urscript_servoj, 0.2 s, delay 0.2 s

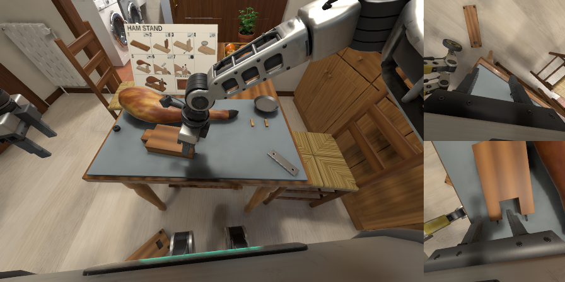R joints 106 9 -122 101 98 -44 13, 397 46 842, 7 25 -97, 96 -28 0, 52. L joints 72 80 -71 101 86 -93 -52, 395 435 898, -1 2 -100, 95 31 0, 66. Torso joints 362. Base. Head -5 53. Camera 114 -6 1227, 60 -5 -80, -9 -100 0
servoj([1.8525, 0.1554, -2.1277, 1.7648, 1.7149, -0.7720, 0.2254]) # right
rq_move(134) # right
servoj([1.2486, 1.3930, -1.2357, 1.7617, 1.4986, -1.6145, -0.9007]) # left
rq_move(102) # left
set_torso([0.362])
set_base([0.000, 0.000, 0.0000])
set_head([-0.0886, 0.9254])

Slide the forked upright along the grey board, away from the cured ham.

servoj([1.7815, 0.1094, -2.1538, 1.7015, 1.6647, -0.7409, 0.2393]) # right
set_base([0.000, 0.000, -0.0006])
